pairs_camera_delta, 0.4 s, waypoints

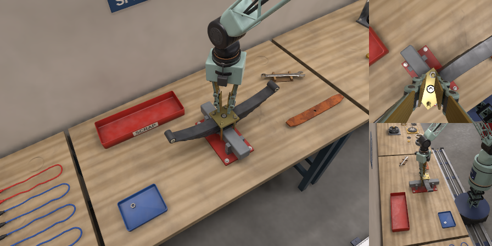R 156 -64 1022, 10 60 79, 95 17 -25, 24. Base. Camera 960, -9 -60 -79

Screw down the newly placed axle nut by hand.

position x=+8 y=-11 z=+7 rotation rx=+0.1 ry=-0.4 rz=+0.1 grip=-1 | base forward=+0 left=+0 turn_left=+0.0
